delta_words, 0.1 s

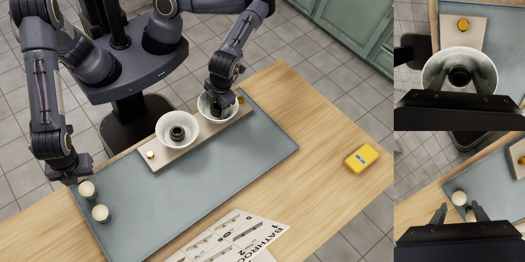R -324 876 354, 0 100 0, 98 0 18, 60. L 84 927 647, 0 100 0, 57 0 -82, 64. Base. Camera 1006, 1 86 51, 100 -1 0

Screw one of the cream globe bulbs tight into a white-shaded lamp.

R right 0 L up 1 close 21 B500500500
